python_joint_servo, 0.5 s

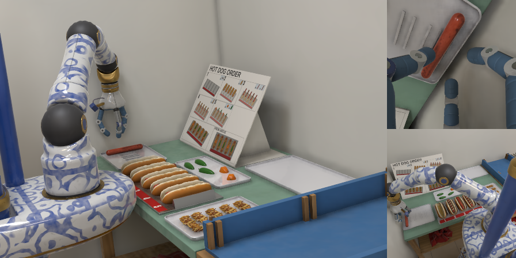R joints -58 50 4 67 -3 60 -26, 358 522 82, 2 6 -100, 3 100 6, 42, tips 0 -29 147, 25 15 147, -25 14 147. Torso joints 548. Base. Camera -301 -1544 609, 41 88 -24, 89 -44 -9
arm.servo_j([-1.010, 0.872, 0.069, 1.170, -0.049, 1.043, -0.460])
arm.gripper.move(0.042)
arm.move_thumb(0.000, -0.029, 0.147)
arm.move_index(0.025, 0.015, 0.147)
arm.move_middle(-0.025, 0.014, 0.147)
torso.move(0.548)
base.move(0.000, 0.000, 0.000)

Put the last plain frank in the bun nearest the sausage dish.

arm.servo_j([-0.977, 0.982, 0.073, 1.141, -0.049, 0.964, -0.485])
arm.move_thumb(0.000, -0.030, 0.147)
arm.move_index(0.025, 0.014, 0.146)
arm.move_middle(-0.025, 0.014, 0.146)
